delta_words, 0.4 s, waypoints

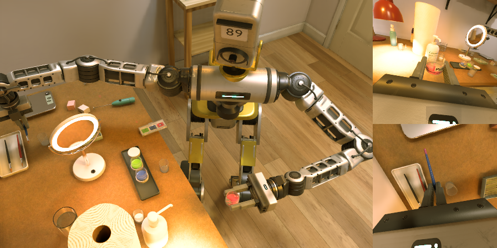R -608 876 773, -1 100 3, 89 -1 45, 7. L 132 841 448, -96 0 -27, -27 0 96, 40. Base. Camera 1706, 0 75 67, 100 0 0

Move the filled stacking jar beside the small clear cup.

R away 1 tipnear 1 close 7 L right 0 ccw 1 close 10 B518500505
